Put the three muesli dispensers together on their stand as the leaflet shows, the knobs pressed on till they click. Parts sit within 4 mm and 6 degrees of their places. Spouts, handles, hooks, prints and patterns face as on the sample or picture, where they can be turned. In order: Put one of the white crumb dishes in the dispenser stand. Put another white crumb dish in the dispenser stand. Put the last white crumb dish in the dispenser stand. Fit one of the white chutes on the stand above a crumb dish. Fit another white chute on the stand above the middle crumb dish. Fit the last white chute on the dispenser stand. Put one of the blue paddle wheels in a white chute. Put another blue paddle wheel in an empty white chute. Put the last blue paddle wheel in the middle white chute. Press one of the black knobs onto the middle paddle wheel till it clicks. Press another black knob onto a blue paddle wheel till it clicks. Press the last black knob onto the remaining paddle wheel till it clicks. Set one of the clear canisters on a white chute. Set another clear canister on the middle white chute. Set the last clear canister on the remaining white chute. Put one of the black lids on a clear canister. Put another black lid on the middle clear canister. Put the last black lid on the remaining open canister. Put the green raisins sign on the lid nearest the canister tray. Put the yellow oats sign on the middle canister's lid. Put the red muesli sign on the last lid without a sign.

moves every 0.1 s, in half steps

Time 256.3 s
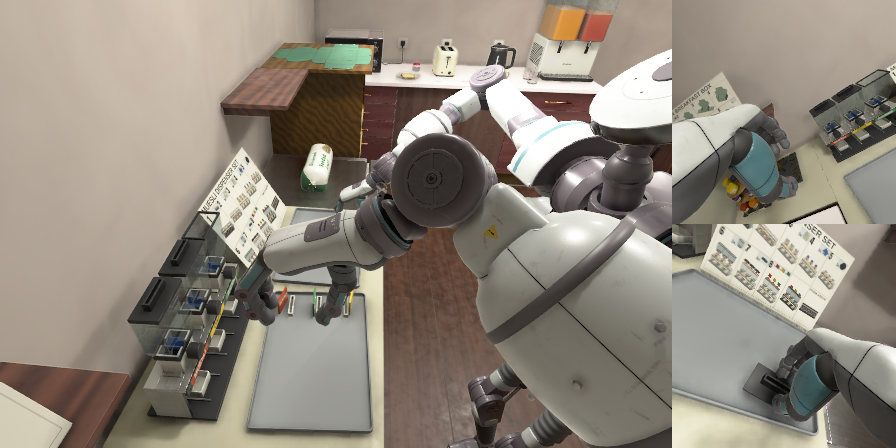C536 R516710536500600500403500524027t521533653i534581655m509581654e632600578 L489596330483599500599517498050t521477653i534407654m509407654e600587251

R499506498i500495500m500495500
Rt500503500i500495500m500495500
Rt500504500i500495500m500495500
Ri500495500m500495500
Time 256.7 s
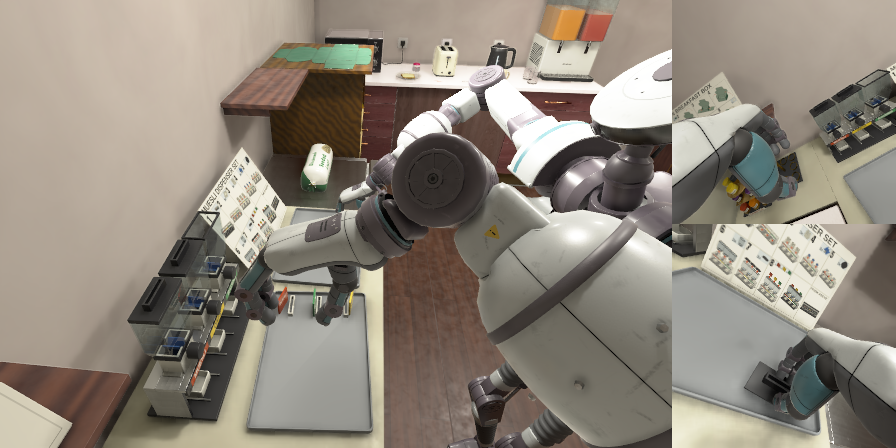C536 R516711536500600500403499524019t521536653i534575655m509575655e631600578 L489596330483599500599517498050t521477653i534407654m509407654e600587251

Rt500504500i499500500m500499500
Rt500504501
Rt500504501
R500498500t500505500
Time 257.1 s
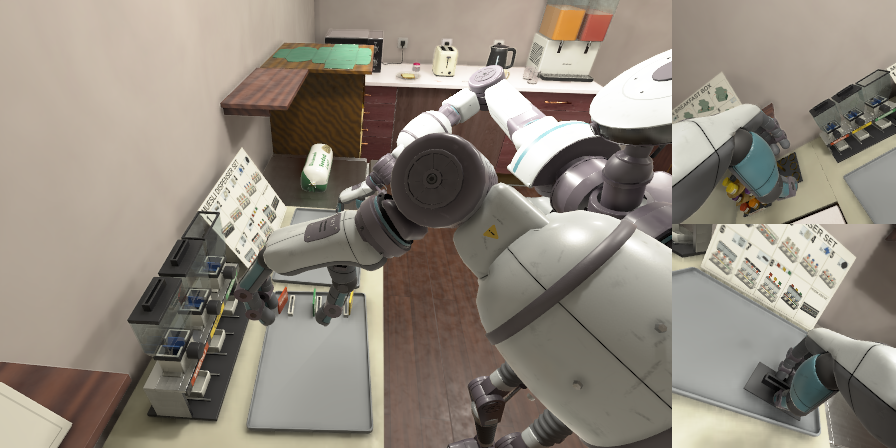C536 R516711536500600500403500524015t521540654i533575655m509574655e631600578 L489596330483599500599517498050t521477653i534407654m509407654e600587251

R499482498t500507500
R496458493e515498499
R487436469t501509497i500495499m499495498
R479428441501498502500t502517494i499490497m499490496
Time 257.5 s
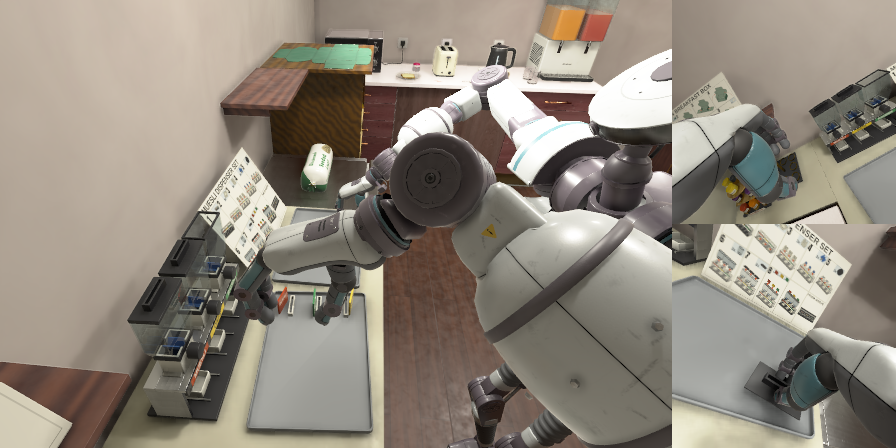C536 R515704533499600500403499525011t521544654i533576655m509575655e633600578 L488596330483599500599517498050t521477653i534407654m509407654e600587251

R472428418501496502500t502523491i498487496m499487494
R467432412501496502500
R460434412501496502500i498488496m499488495
R459436413501496502500t502523492
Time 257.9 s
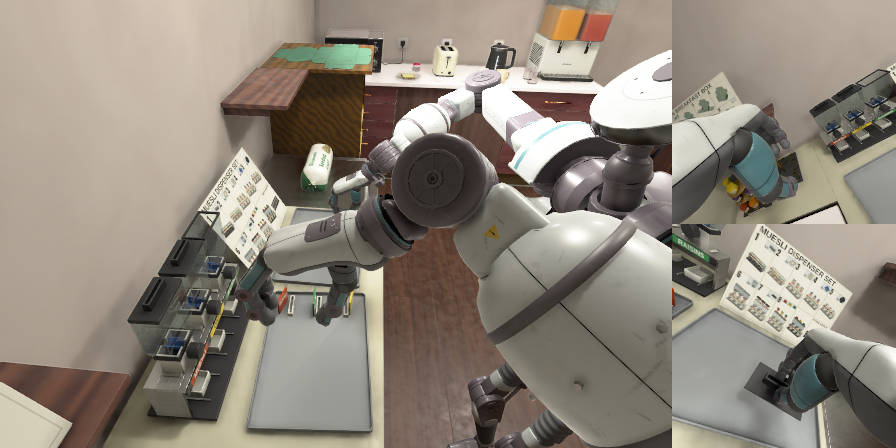C536 R509691518498600501403498522009t521544653i533574655m509573654e625604577 L489596329483599500599517498050t521477653i534407654m509407654e600587251

R455438415501496502500t502523491
R452438417501494502500
R443438419
R438440421501496502500
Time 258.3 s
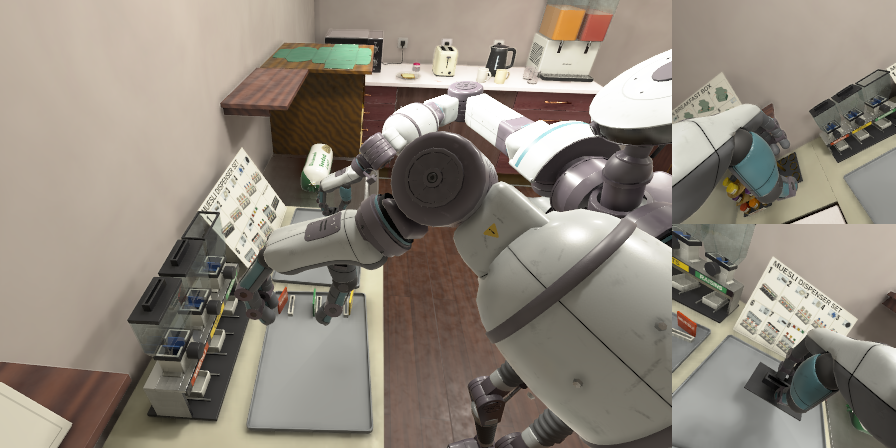C536 R498676499496600501402496519009t521544653i533574655m509573655e609612575 L489596330483599500599517498050t521477653i534407654m509407654e600587251

R433442424501496502500
R432442427501496502500e400532465
R432442427501496502500
R430442428502496504500
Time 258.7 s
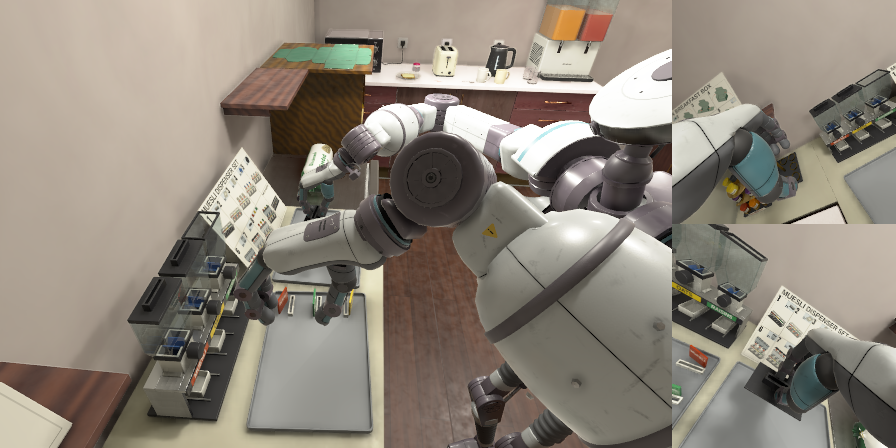C536 R484663483495600502401495516009t521544653i533574655m509573655e588619568 L488596330483599500599517498050t521477653i534407654m509407654e600586251

R430446428501496502500
R430444428501496502500
R430442428502496504500
R430442428502496504500e409498434
